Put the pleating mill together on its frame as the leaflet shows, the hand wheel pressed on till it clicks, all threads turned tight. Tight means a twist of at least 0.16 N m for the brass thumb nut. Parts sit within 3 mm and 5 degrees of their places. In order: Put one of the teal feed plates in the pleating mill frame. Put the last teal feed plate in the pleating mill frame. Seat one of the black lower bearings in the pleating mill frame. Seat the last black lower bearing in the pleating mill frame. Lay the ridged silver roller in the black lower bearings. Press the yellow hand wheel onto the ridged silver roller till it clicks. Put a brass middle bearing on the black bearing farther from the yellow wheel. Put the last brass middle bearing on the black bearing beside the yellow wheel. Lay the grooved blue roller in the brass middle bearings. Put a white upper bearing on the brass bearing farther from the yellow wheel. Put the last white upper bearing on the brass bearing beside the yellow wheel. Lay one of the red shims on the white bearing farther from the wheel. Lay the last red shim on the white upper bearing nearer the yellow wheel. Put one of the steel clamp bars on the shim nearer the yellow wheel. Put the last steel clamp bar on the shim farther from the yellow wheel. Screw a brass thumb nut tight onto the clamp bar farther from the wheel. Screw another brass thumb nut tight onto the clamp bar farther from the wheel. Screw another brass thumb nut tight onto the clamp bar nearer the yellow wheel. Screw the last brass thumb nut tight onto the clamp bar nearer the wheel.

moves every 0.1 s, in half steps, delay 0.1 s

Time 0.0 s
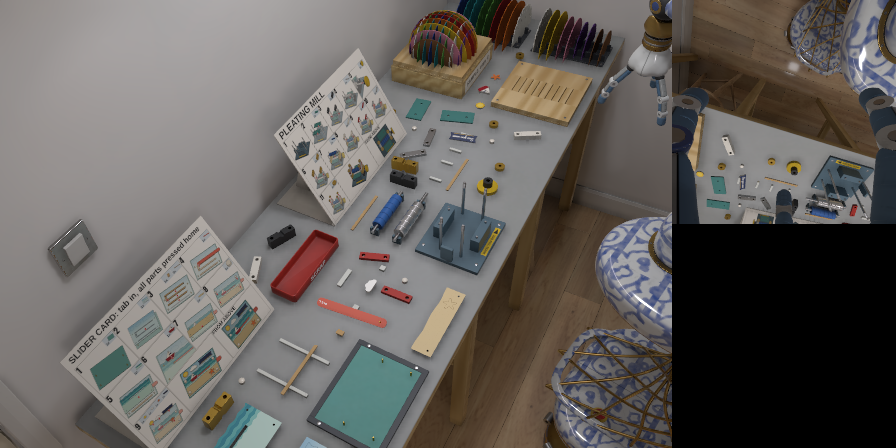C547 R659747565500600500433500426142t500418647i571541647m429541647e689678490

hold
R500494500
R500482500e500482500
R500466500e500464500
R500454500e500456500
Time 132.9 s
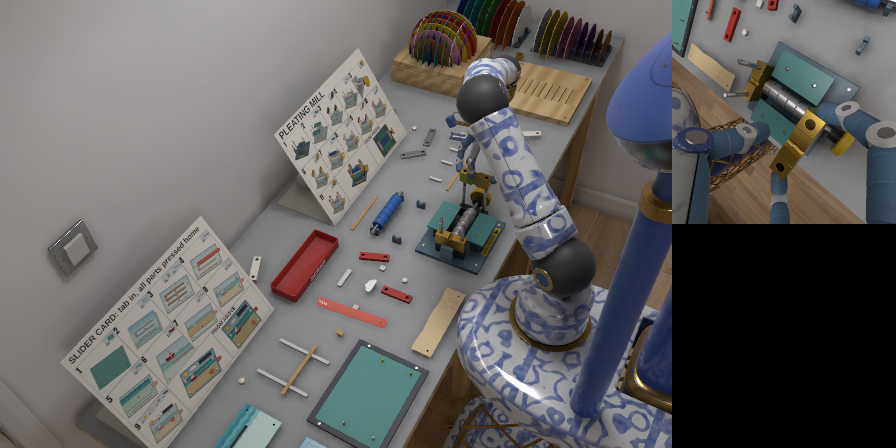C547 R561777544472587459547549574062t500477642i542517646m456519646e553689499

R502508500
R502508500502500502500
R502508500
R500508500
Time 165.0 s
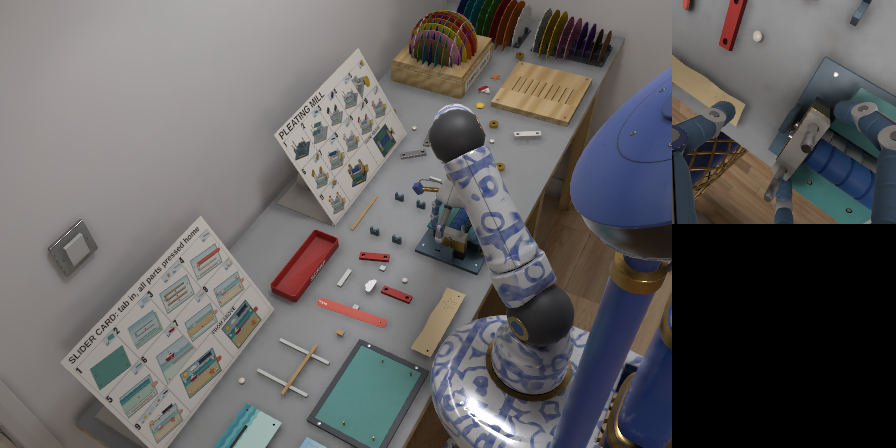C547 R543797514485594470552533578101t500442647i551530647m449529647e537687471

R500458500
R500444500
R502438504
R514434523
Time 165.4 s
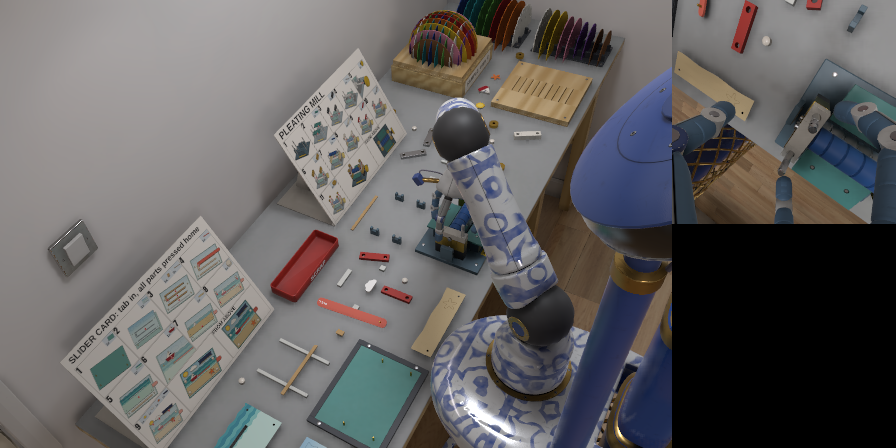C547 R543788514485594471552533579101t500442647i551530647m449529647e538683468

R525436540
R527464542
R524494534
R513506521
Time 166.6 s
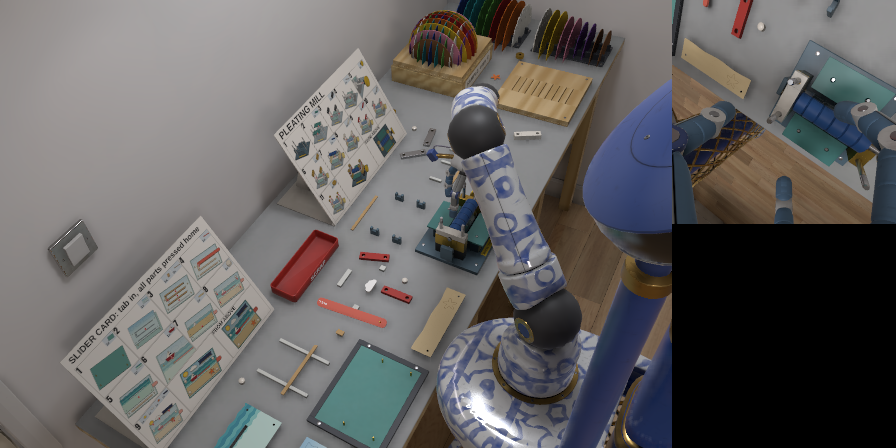C547 R551779521485594470552533578101t500442647i551530647m449529647e545683469

B495498500
B500493500
B500487500
B500481500
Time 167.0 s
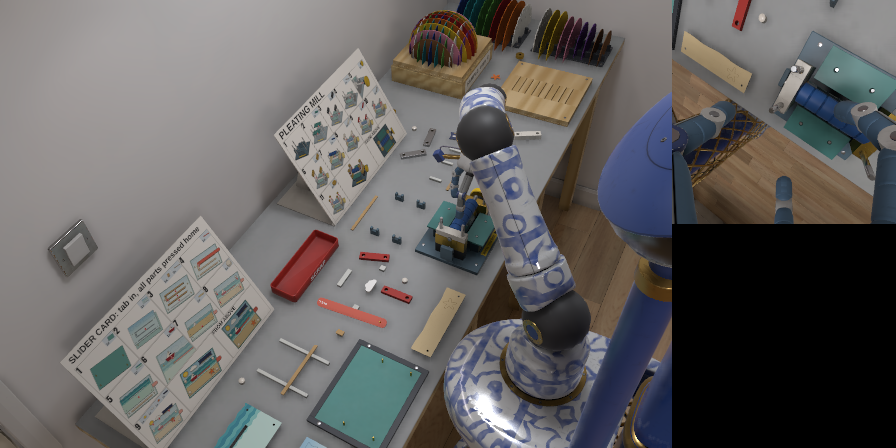C547 R555778521485594470552533578101t500442647i551530647m449529647e549683468

B500475500
B501469500
B501464500
B501459500
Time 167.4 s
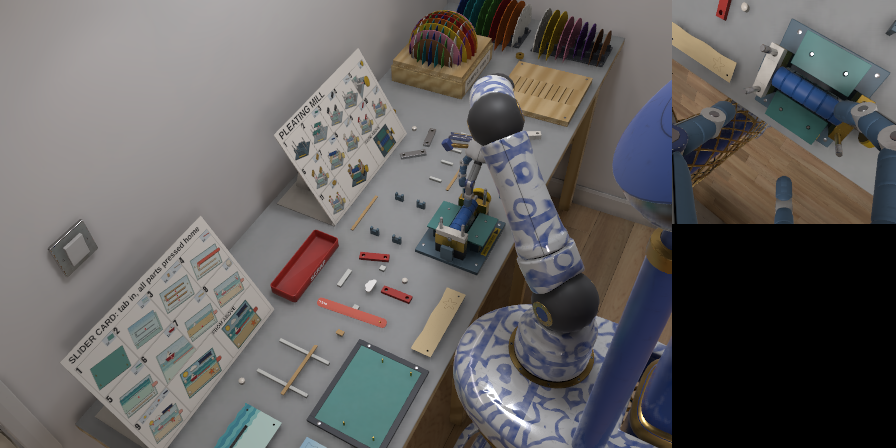C547 R562778531485594470552533578101t500442647i551530647m449529647e554683477

B501455500
B501452500
R500500500 B501449500
B501446500
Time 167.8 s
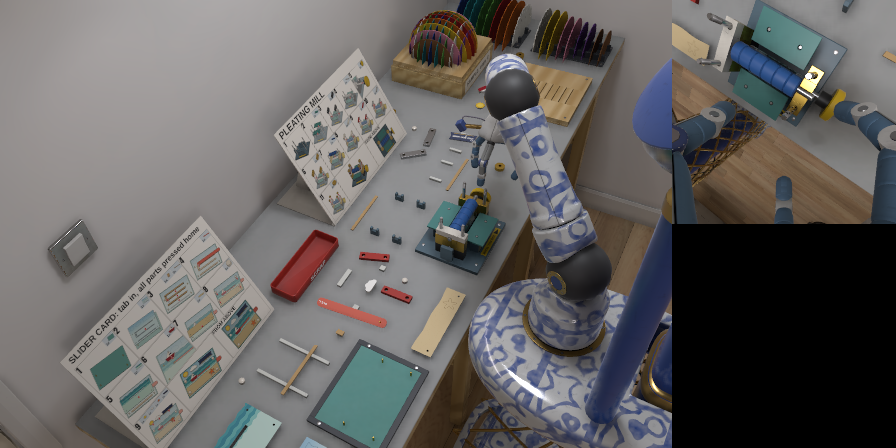C547 R572779548485594470552533578101t500442647i551530647m449529647e564683493

B501444500
B501444500
B501444500
B501444500
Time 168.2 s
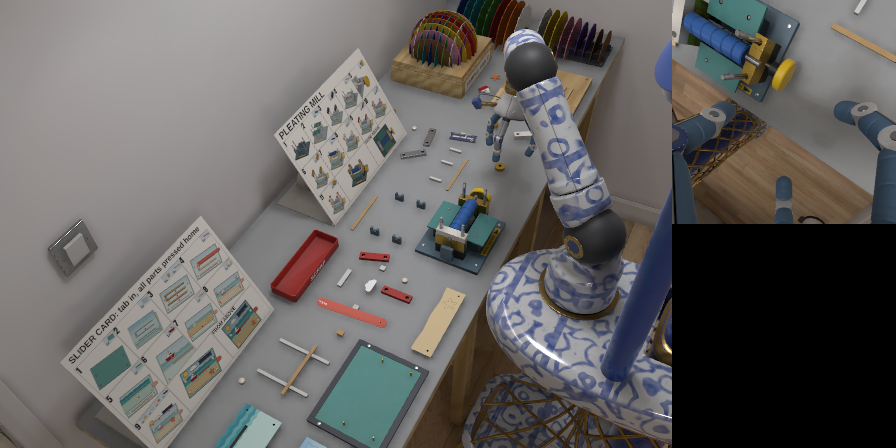C547 R585779568485594470552533578101t500442647i551530647m449529647e577683513

B501445500
B501448500
B501451500
B501454500
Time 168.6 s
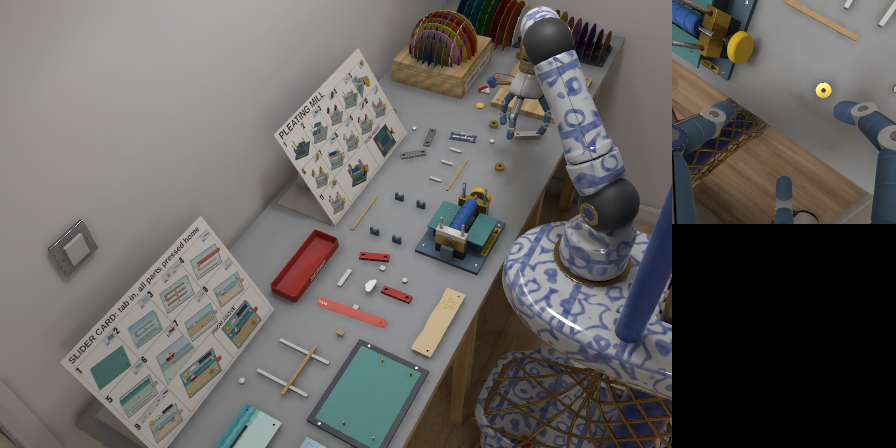C547 R597779588485594470552533578101t500442647i551530647m449529647e589683533

B500458500
B500462500
B501467500
B501473500
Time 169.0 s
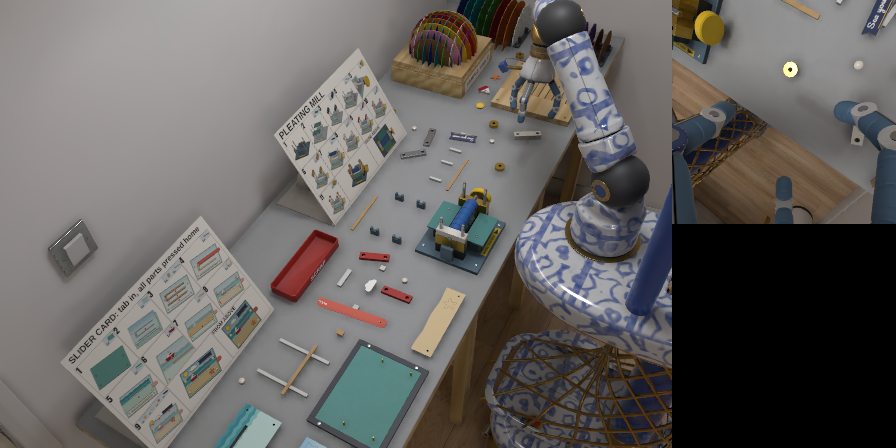C547 R606778602485594470552533578101t500442647i551530647m449529647e599683548

B500479500
B500485500
B500492500
hold
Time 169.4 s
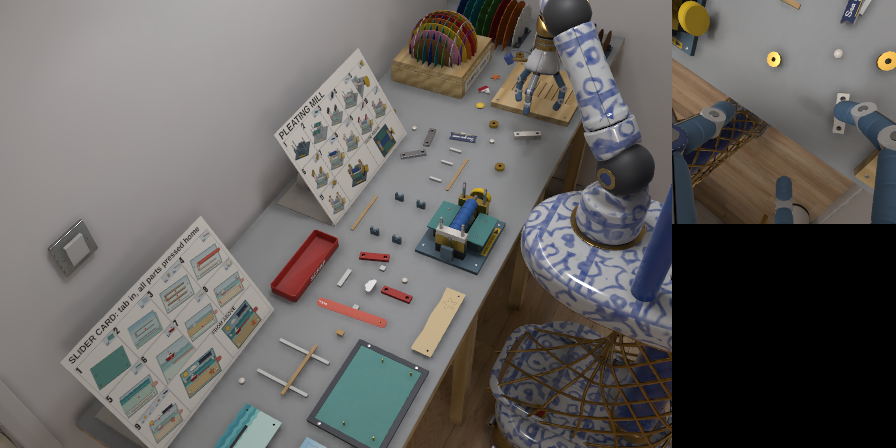C547 R611779609485594470552533578101t500442647i551530647m449529647e604683557

hold
hold
hold
R503520508506490498500
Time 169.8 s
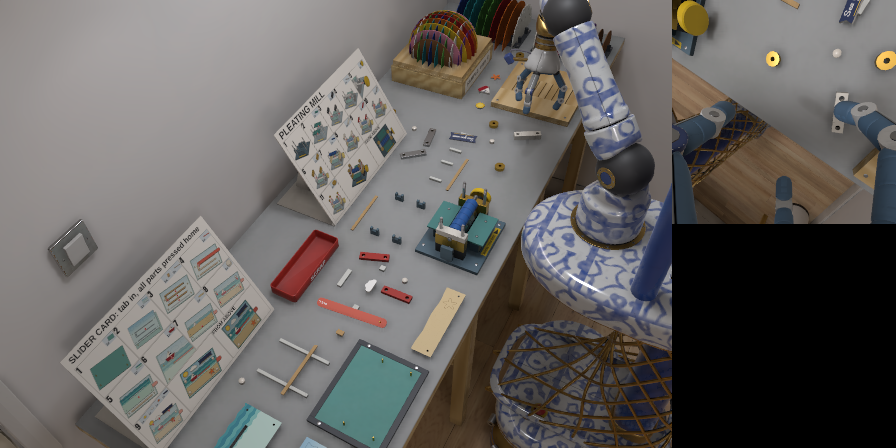C547 R610779609485594470552533578101t500442647i551530647m449529647e604683557

R507542518512478495500
R508558525521466491500
R509568523527458492500
R507572517530454494500
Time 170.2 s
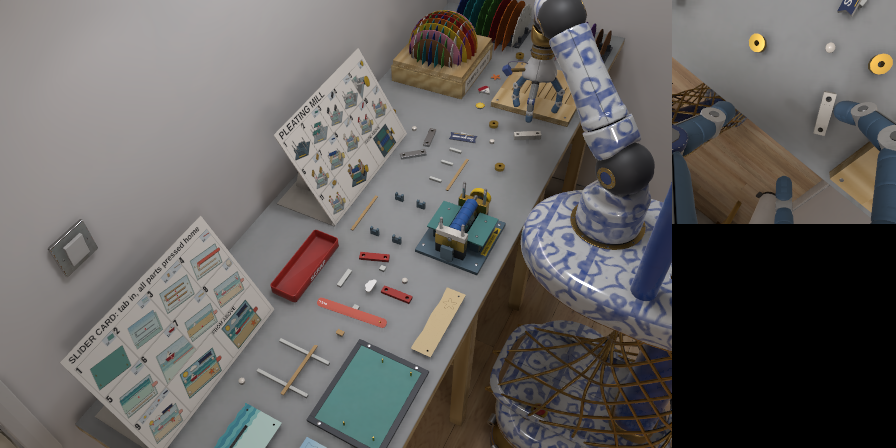C547 R612788614494597478538522590101t500442647i551530647m449529647e602685559

R507572515530456496500
R505564508526464498500
R504552504520474499500
R502530500512486499500
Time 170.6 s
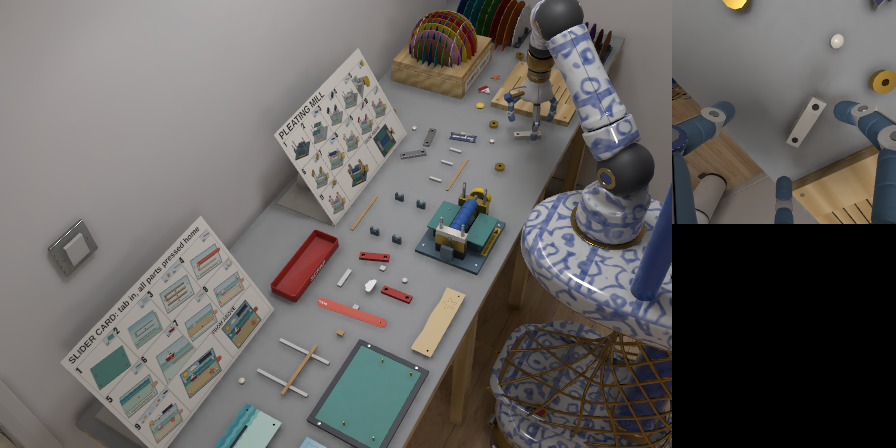C547 R613803617500600497510503599101t500442647i551530647m449529647e601687559

hold
hold
R500500500500500500500
R500504500
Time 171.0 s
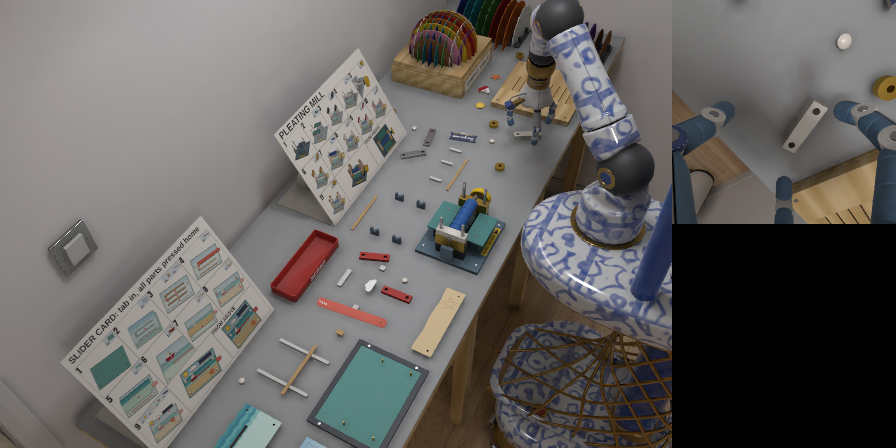C547 R613806617500600500506500600101t500442647i551530647m449529647e601687559

R498518502
R498532502
R498540502
R500540500
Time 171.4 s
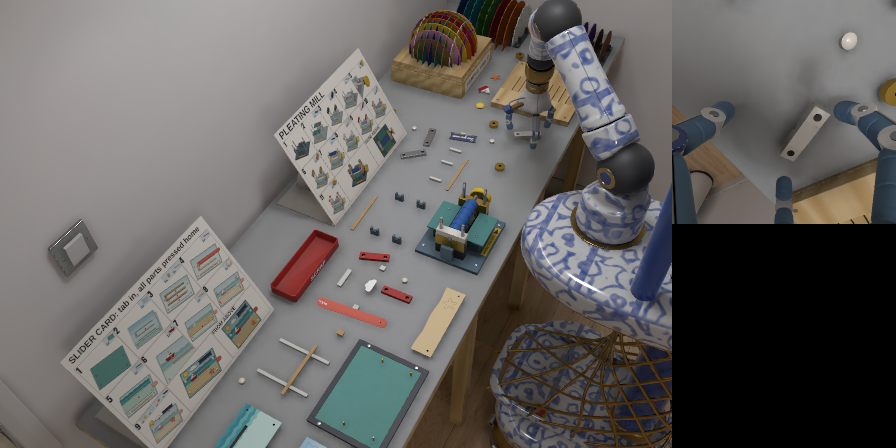C547 R613811617500600500506500600101t500442647i551530647m449529647e601689561

R502530500
R500522498
hold
hold
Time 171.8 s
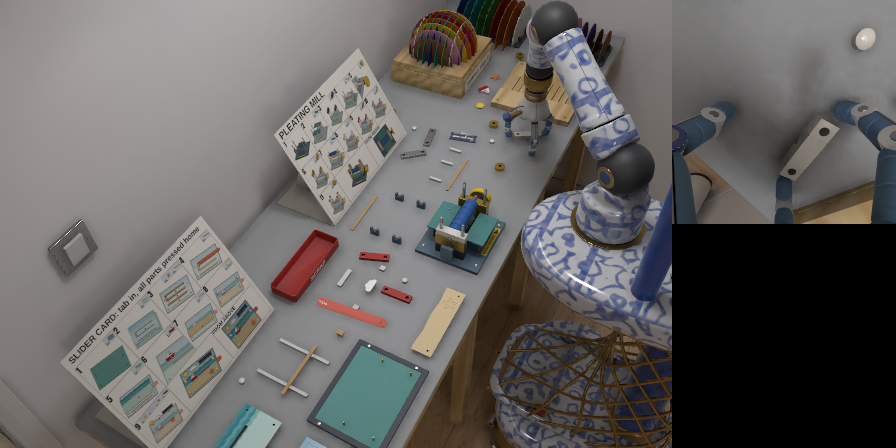C547 R613817617500600500506500600101t500442647i551530647m449529647e601693565

R500500500
hold
Rt500503500i498498500m503498500
Rt500509500i493496500m507496500
R502500502t500512500i490494500m511494500
Ri490494500m511494500
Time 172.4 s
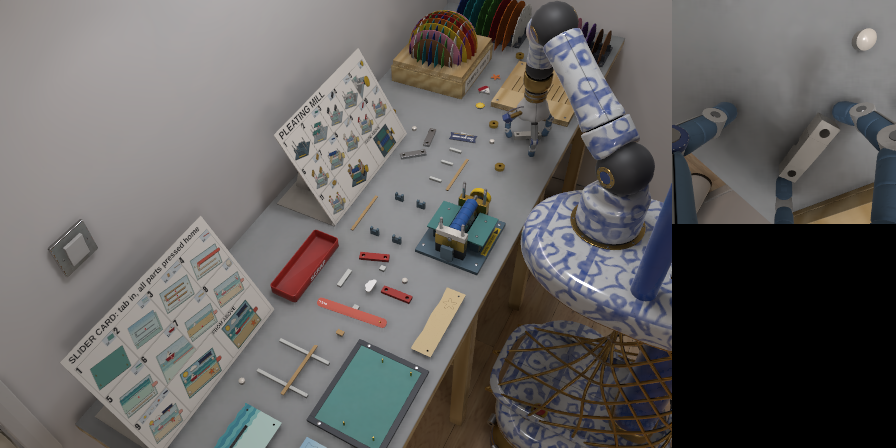C547 R613817617500600500506500600094t500446647i548528647m452528647e601693565

R500498502i498499500m502499500
R500498502t500507500i500501500m499501500
R500500504t500511500i500502500m499502500
Rt500512500
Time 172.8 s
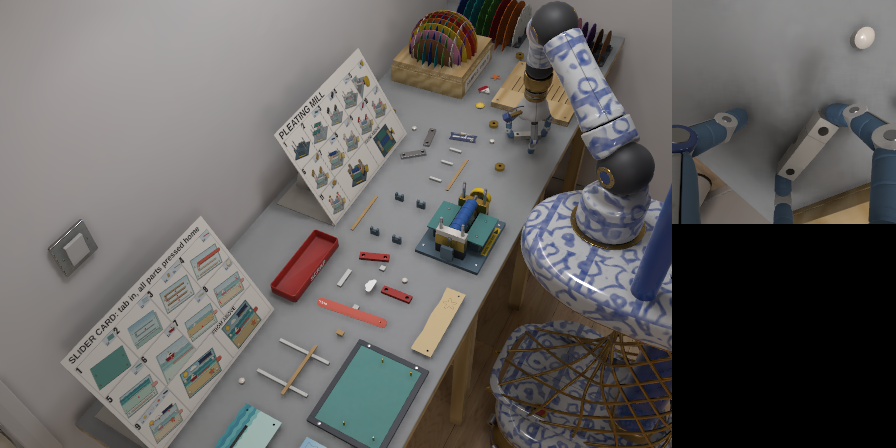C547 R613817618500600500506500600082t500456647i545525647m455525647e601693565

R500500504t500512500
Rt500501499i494497500m506497500
Rt500503497i487493498m514493498
R500498502t500508495i479489496m521489496
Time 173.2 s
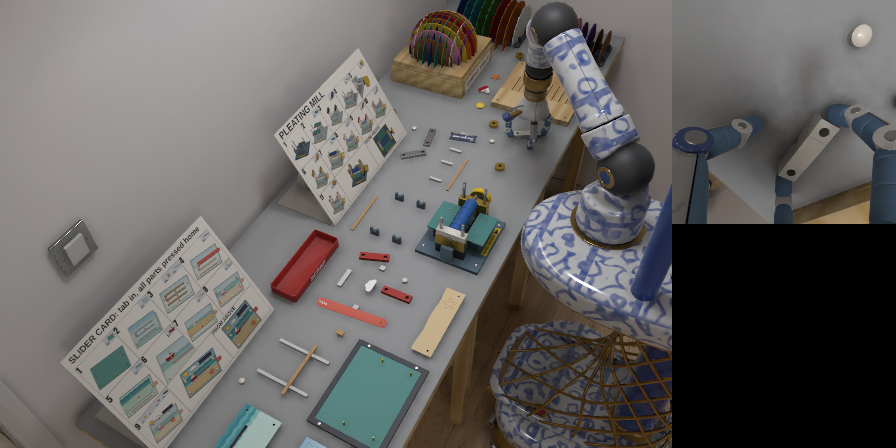C547 R613817619500600500506500600073t500469647i545525647m455525647e601694565

R500498504t500510496i479489496m521489496
Rt500506498
R502500502
R502500502
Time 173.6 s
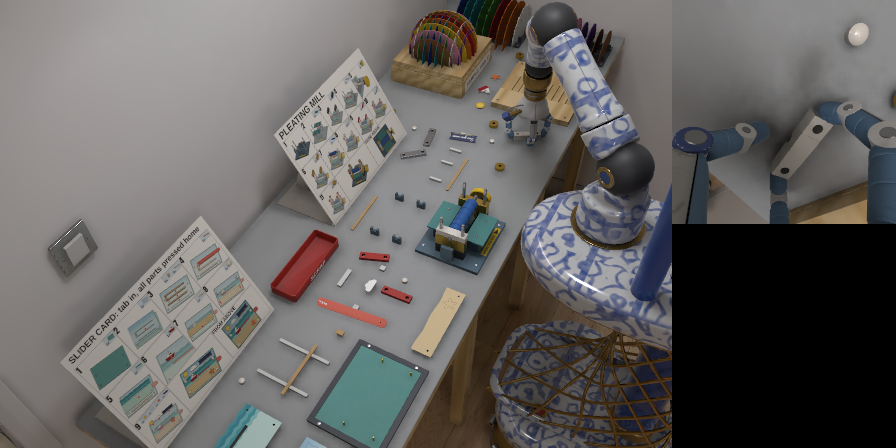C547 R613817619500600500506500600061t500477642i543517646m457517646e601694565

R500500502t500500501
hold
hold
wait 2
R498478496500496500500
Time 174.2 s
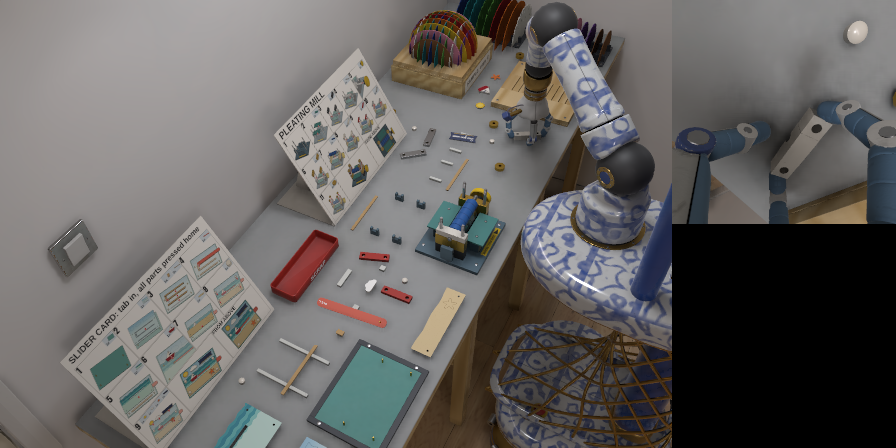C547 R613817620500600500506500600061t500477643i543517646m457516646e601694566

R493456487500488500500
R476448464500468500500
R460452443502448500500
R452458433502436502500
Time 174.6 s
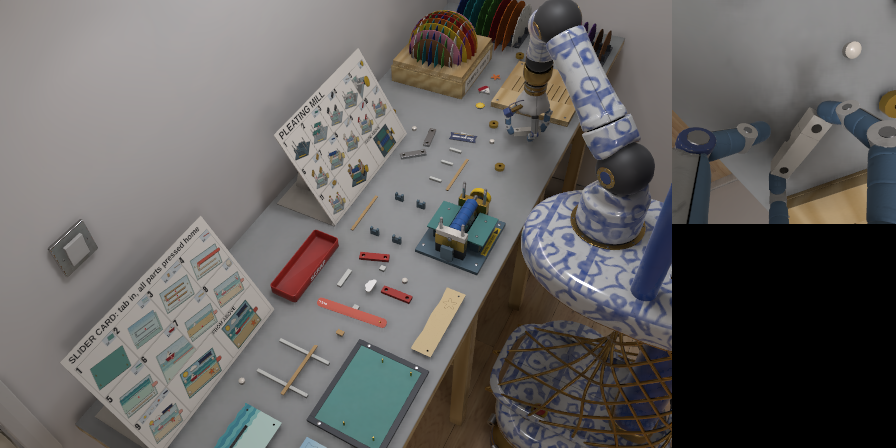C547 R611810616500600500495500600061t500477643i543517646m457516646e601688560

R454462433500432502500
R458466437500432500500
R460470441500432500500e505464450
R460472443500432500500e507468454
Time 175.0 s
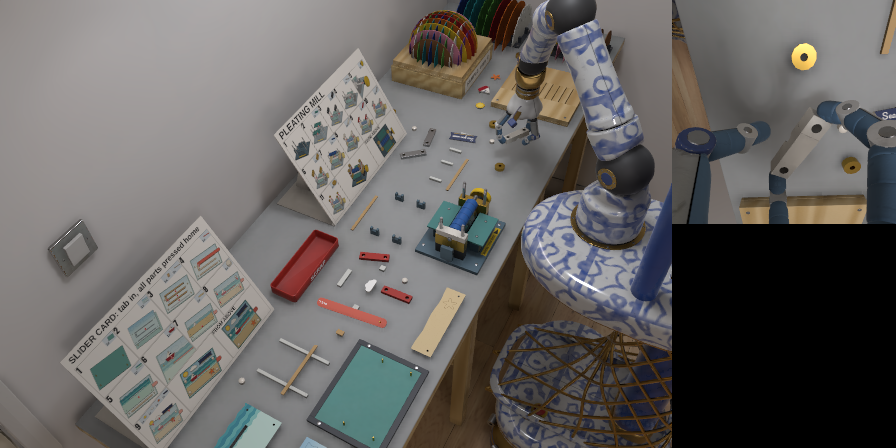C547 R601801602499600502448498586061t500477643i543517646m457516646e603676548

R462474445500432502500e513470459
R464474445500432502500e517472463
R464474445500432502500
R463476447500432502500
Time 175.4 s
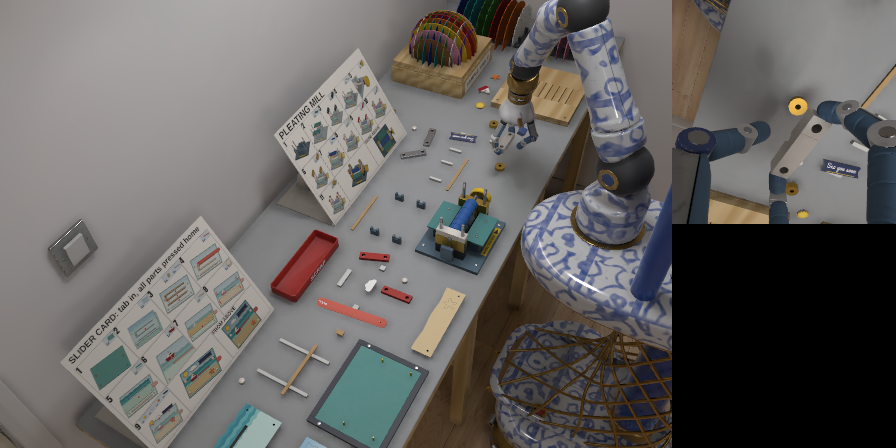C547 R593796590497600502413496549061t500477643i543517646m457516646e606669539

R465478448498432502500
R464476445498432502500
R462476445500432502500
R462476443500434502500
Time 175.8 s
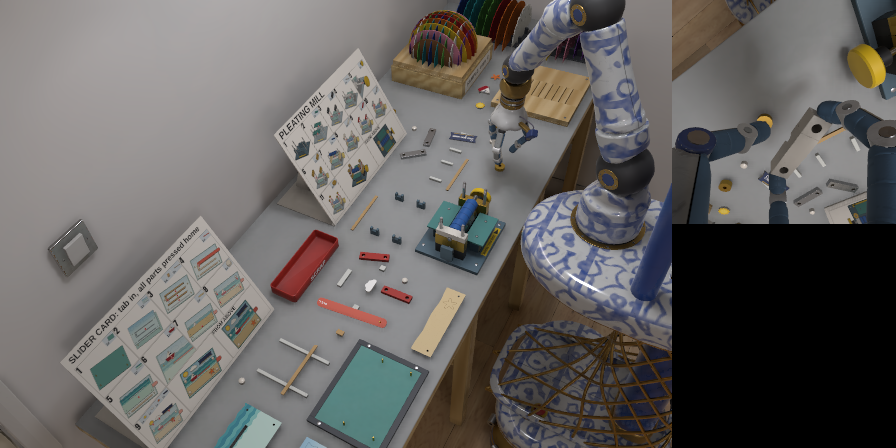C547 R585790579495600501400495500061t500477643i543517646m457516646e610665531

R462476443498434502500
R458476439498432502500
R456476437498432502500
R453476431498434502500
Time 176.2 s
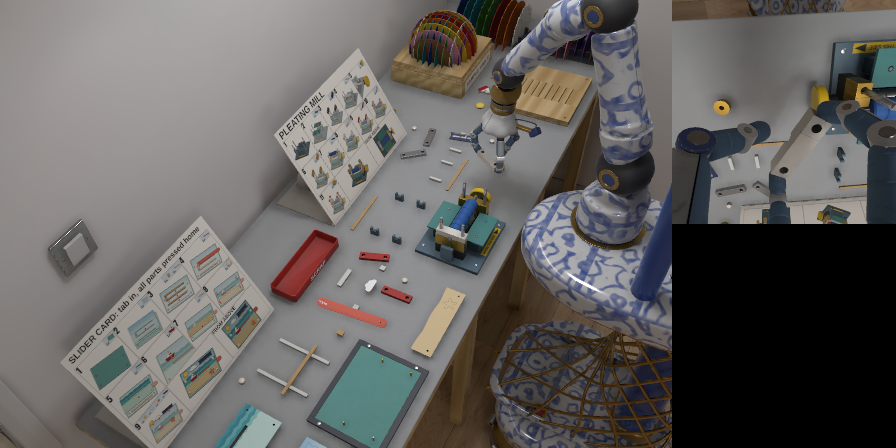C547 R577786568495600499410495457061t500477643i543517646m457516646e612662524

R453480431498438502500
R460492441498452500500
R473504460498470500500
R485508481498486500500
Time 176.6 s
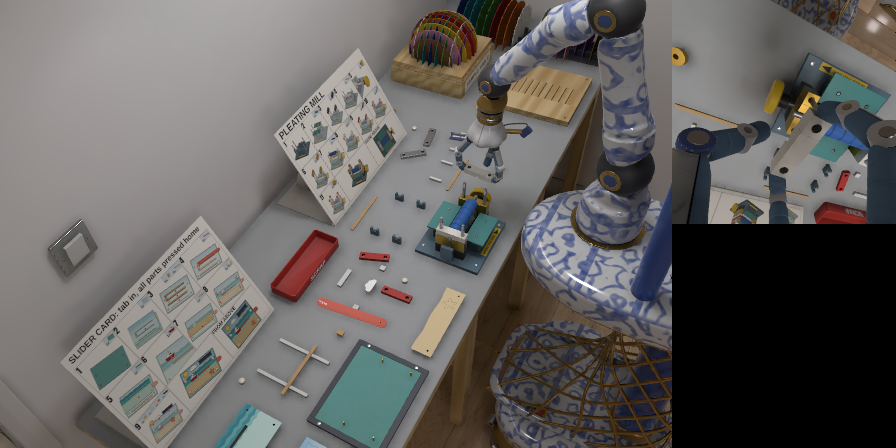C547 R566782552496600496442494419061t500477643i543517646m457516646e613660519

hold
R500500500
hold
hold
hold
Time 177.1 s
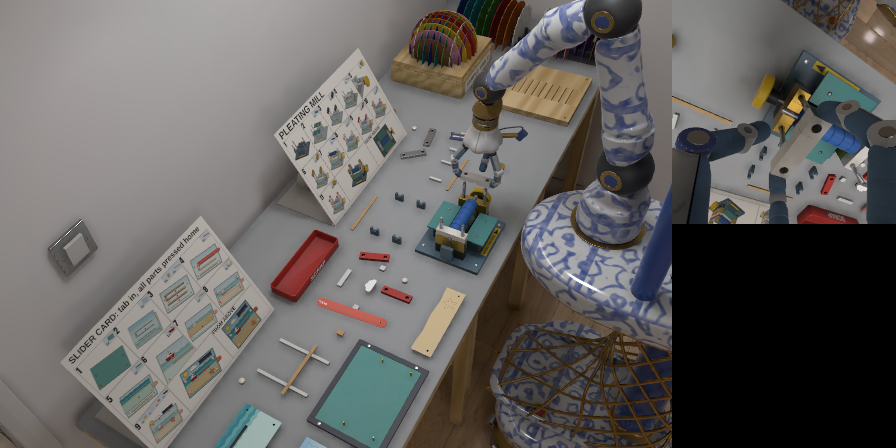C547 R564783549496600495447494415061t500477643i543517646m457516646e612661519

R500500500498500502500
R500504500
R500508500498500502500
R498510500496498502500
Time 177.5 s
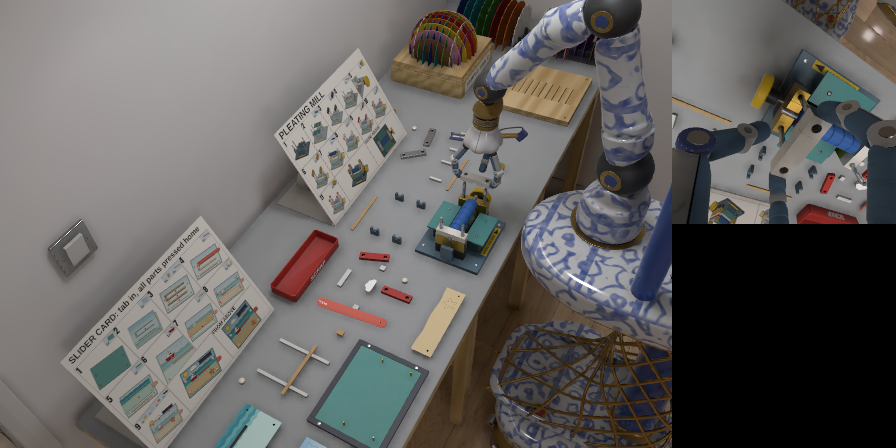C547 R564783549496600494448492415061t500477643i543517646m457516646e611661520

R498510500
R500510500498500502500
R500508498
R500508500
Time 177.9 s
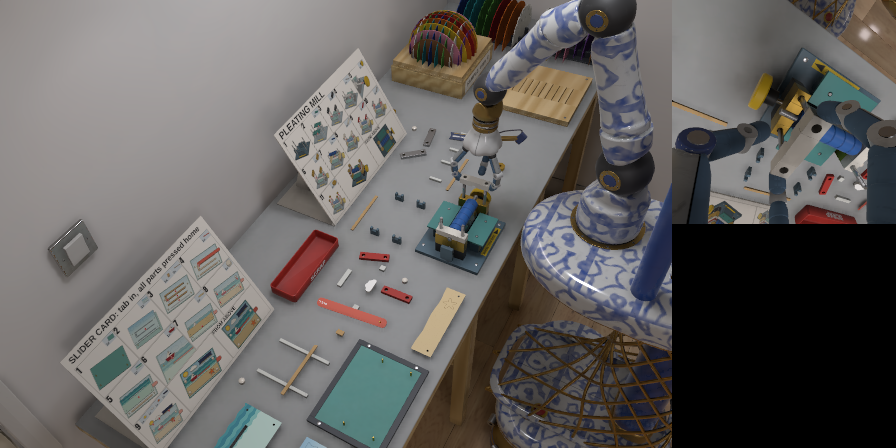C547 R564786549494599491448490415061t500477643i543517646m457516646e610662522

R500510500
R500510500
R500510500
R500510500
